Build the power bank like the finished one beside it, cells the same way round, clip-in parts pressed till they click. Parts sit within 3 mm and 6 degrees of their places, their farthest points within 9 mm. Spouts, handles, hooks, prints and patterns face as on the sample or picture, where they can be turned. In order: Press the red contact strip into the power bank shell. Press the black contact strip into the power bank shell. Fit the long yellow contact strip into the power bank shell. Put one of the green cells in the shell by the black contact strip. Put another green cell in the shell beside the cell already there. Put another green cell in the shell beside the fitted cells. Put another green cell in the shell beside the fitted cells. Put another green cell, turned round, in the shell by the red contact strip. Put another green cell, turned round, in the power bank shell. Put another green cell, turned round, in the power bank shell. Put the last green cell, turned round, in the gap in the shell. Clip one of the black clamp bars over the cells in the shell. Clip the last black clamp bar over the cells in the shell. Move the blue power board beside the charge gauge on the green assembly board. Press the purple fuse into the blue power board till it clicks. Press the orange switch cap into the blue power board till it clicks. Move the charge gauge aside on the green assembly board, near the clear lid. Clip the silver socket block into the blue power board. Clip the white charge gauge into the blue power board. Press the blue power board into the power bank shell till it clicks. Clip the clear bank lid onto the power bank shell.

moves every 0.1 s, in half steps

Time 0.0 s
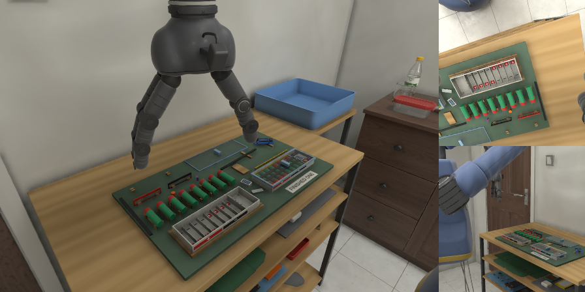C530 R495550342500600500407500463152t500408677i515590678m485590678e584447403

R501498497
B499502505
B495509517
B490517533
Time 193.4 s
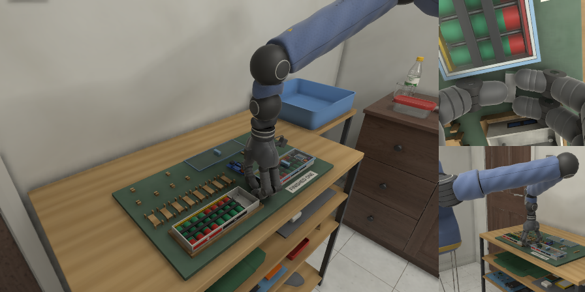C530 R530624403500600500546500411005t500484659i515512660m485512660e618490444

hold
R499494498
R499488498
R499474498
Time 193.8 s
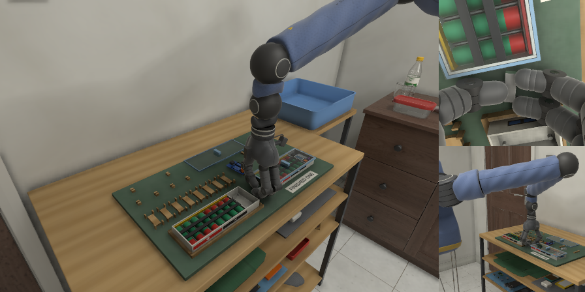C530 R530623403500600500546500411005t500485659i515512660m485512660e618490444

R500460500500498500500
R495448512500484500500e510466493
R491448526500468500500
R485464538500446500500
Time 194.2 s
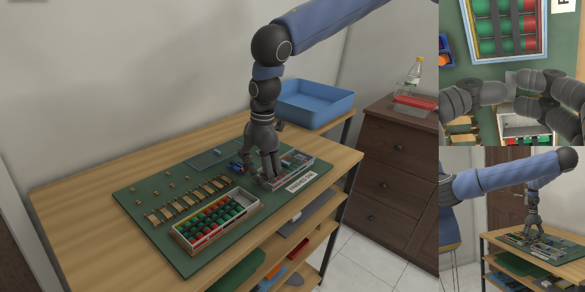C530 R529613407499600500560500420004t500485659i515512660m485512660e621483443

R485486545500428500500
R486496542500418500500e499486496
R487498540500414500500
R488496535503414501500
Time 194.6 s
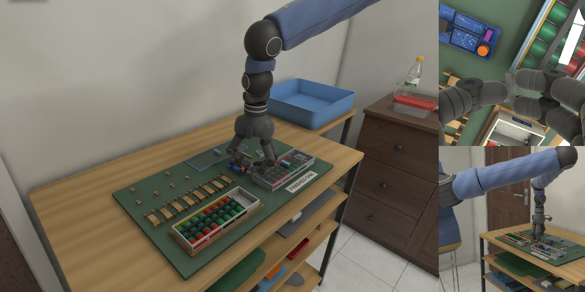C530 R526613416500600499594500467004t500485659i515512660m485512660e620480442

R488496535501414502500
R488496535501414502500e494486495
R488498535501414502500e489482493
R487498538501414502500
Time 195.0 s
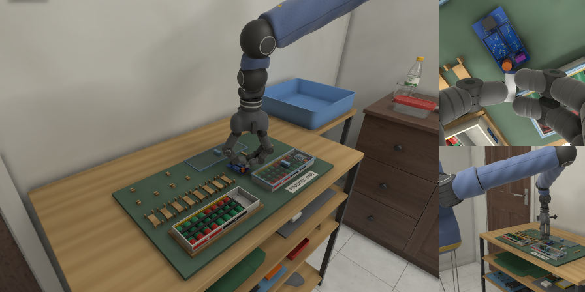C530 R523613424499600499596501528004t500485659i515512660m485512660e619476441

R488498542500418500500
R485502547500424500500e496526508
R485510547501436502500e503560518
R491524530501462502500e503562518
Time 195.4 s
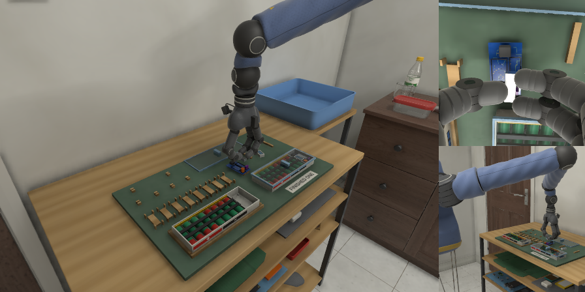C530 R521614433500600498573501568004t500485659i515512660m485512660e618480442

R497532509e495542510
R501522497502498499500e493522504
R501506496
hold
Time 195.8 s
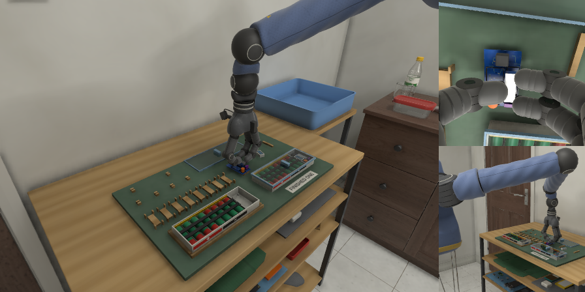C530 R520619434500600499569501573004t500485659i515512660m485512660e618485443

hold
R502504499501498502500
R502510499
R502512499502498499500
